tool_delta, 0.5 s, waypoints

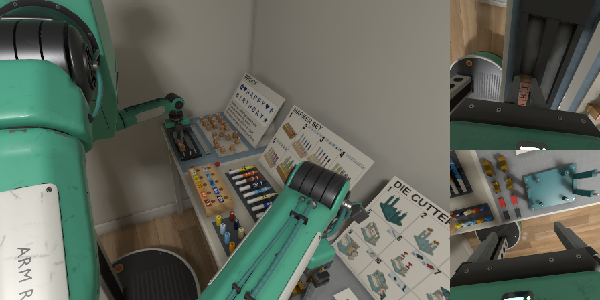R 137 474 264, 0 100 0, 34 0 -94, 110. L -224 711 1054, 1 100 1, 92 -1 39, 19. Base. Camera 740, 1 59 81, 100 -1 0

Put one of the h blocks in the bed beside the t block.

R500500500 L500500498500500500510 B500500500
